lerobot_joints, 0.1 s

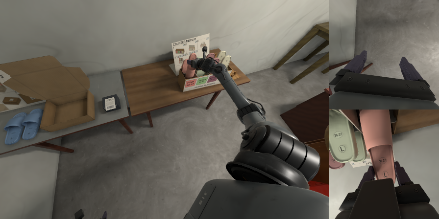R joints -5 50 28 85 -26 -34 -123, 533 -747 1040, 75 -48 -46, 55 84 1, 59. L joints -29 7 0 133 31 -83 121, 326 328 867, 35 14 -93, -48 -82 -30, 94. Torso joints 468. Base. Head -49 60. Camera 204 -50 1584, 33 -37 -87, -75 -66 0
{"right_j1.pos": -4.9, "right_j2.pos": 49.7, "right_j3.pos": 28.0, "right_j4.pos": 85.3, "right_j5.pos": -25.7, "right_j6.pos": -34.3, "right_j7.pos": -122.9, "right_grip.pos": 63, "left_j1.pos": -28.9, "left_j2.pos": 7.3, "left_j3.pos": -0.4, "left_j4.pos": 133.3, "left_j5.pos": 30.9, "left_j6.pos": -83.5, "left_j7.pos": 121.1, "left_grip.pos": 100, "t1.pos": 467.7, "forward.pos": 0.0, "left.pos": 0.0, "turn_left.pos": 0.0, "pan.pos": -48.6, "tilt.pos": 60.2}

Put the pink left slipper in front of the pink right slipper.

{"right_j1.pos": -5.3, "right_j2.pos": 48.0, "right_j3.pos": 24.8, "right_j4.pos": 82.2, "right_j5.pos": -20.4, "right_j6.pos": -31.1, "right_j7.pos": -125.9, "right_grip.pos": 59, "left_j1.pos": -28.9, "left_j2.pos": 7.1, "left_j3.pos": -0.3, "left_j4.pos": 133.2, "left_j5.pos": 30.8, "left_j6.pos": -83.3, "left_j7.pos": 120.9, "left_grip.pos": 100, "t1.pos": 468.8, "forward.pos": 0.2, "left.pos": 0.0, "turn_left.pos": 0.0, "pan.pos": -48.5, "tilt.pos": 60.2}
